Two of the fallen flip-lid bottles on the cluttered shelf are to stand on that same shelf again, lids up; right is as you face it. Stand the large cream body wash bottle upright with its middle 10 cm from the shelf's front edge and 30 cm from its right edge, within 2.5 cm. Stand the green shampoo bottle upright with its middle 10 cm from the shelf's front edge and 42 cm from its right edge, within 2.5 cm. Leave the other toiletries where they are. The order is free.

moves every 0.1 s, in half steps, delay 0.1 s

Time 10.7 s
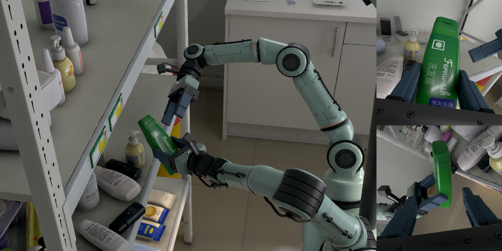C537 R485731564468540414453572551075e575700593 L481741548434518573574496568059e556696450

hold
hold
hold
R498504493
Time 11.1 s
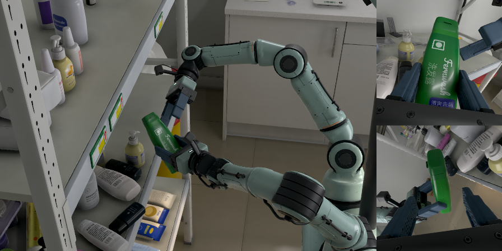C537 R484731564467539414453573551075e575700593 L481741549435518574575497566059e555696449

R495506488500500500494
R490512472
R485520460497498500489
R480526447
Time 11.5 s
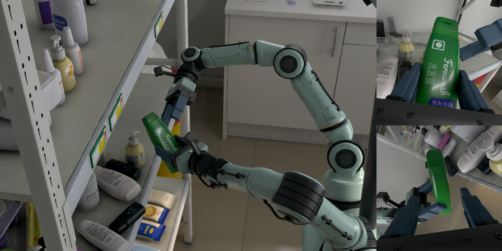C537 R483733561467539414453573550063e574700592 L481741549435518574575497566059e555696449

R476530442497498500494
R476528442
R478526446498500499500
R483522456
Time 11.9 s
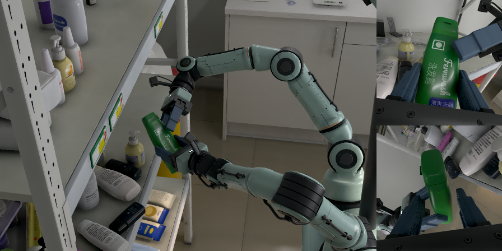C537 R479737552468538413453573549057e570701590 L481741549435518574575497566059e555696449

R487516470498500499500
R495510482
R497506492
R500502497
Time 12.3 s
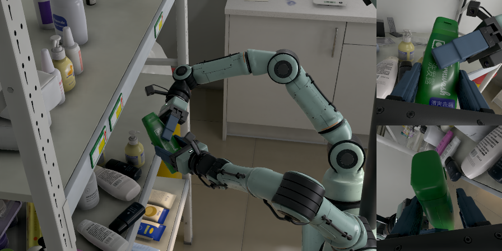C537 R477739548469537413453574549057e569702589 L481741549435518574575497566059e555696449

R500500500500500500477
hold
hold
hold
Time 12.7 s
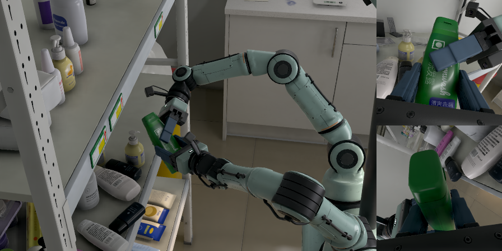C537 R477739548469537413453574549039e569702589 L481741549435518574575496566060e555696449

hold
hold
L501500498500500500520
hold
